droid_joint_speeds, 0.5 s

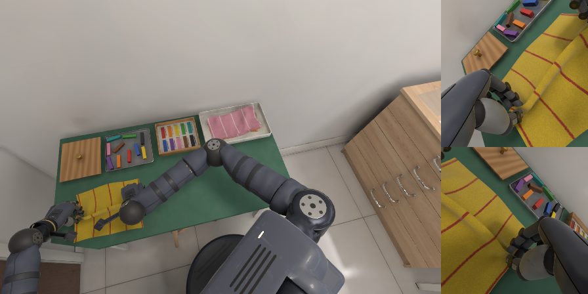R joints 77 -2 -93 86 -139 95 -78, 520 105 36, 0 0 -100, 97 -24 0, 0, tips 17 44 122, 21 58 125, 4 57 124, -12 54 121, -28 55 109. L joints 66 56 -71 84 90 -52 -21, 607 291 34, 0 0 -100, -74 67 0, 4, tips 16 -42 122, 21 -56 125, 4 -65 124, -13 -57 122, -28 -60 109. Torso joints 588. Base. Camera 146 45 924, 33 -34 -88, -68 -73 3

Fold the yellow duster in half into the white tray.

[0.02, -0.01, 0.01, 0.00, 0.02, 0.01, -0.01, 1.00, 0.000, 0.000, 0.000, 0.000, 0.000, 0.000, 0.000, 0.000, 0.000, 0.000, 0.000, 0.000, 0.000, 0.000, 0.000, 0.03, 0.00, 0.01, 0.01, 0.00, -0.03, 0.02, 1.00, 0.000, 0.000, 0.000, 0.000, 0.000, 0.000, 0.000, 0.000, 0.000, 0.000, 0.000, 0.000, 0.000, 0.000, 0.000, 0.000, 0.000, 0.000, 0.000]
